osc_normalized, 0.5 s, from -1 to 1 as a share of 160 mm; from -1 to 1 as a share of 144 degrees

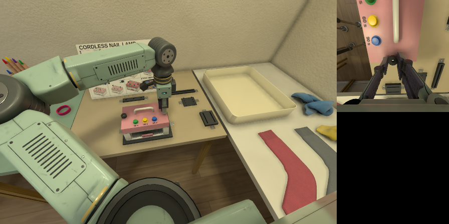R 612 -130 127, 0 0 -100, 98 -17 0, 22. Base. Camera 231 -25 546, 63 -21 -75, -31 -95 0

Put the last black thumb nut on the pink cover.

[0.000, 0.000, -0.030, -0.001, -0.004, 0.000, 1.00, 0.000, 0.000, 0.000]
